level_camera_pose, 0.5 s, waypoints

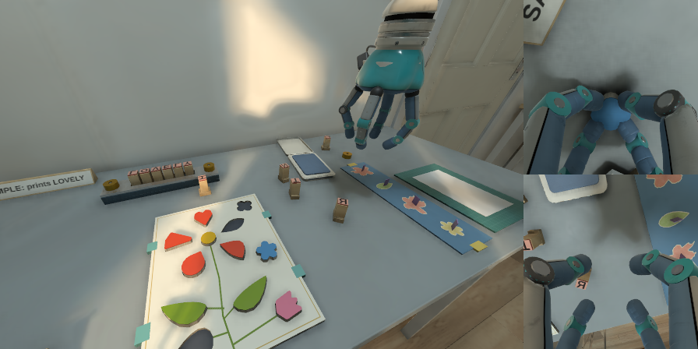R 185 125 310, 0 100 1, 72 0 -69, 47, tips 0 -30 124, 30 0 123, 0 30 124, -30 0 123. L -559 246 212, 1 100 1, 98 -1 21, 20, tips 0 17 122, 17 0 123, 0 -16 123, -16 0 123. Base. Head -10 33. Camera 259, 0 55 84, 100 0 0
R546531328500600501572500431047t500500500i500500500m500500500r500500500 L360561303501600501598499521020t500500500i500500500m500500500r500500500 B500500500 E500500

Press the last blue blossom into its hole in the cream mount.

L379550305501600501598499520005t500491496i485500493m500515492r516500492
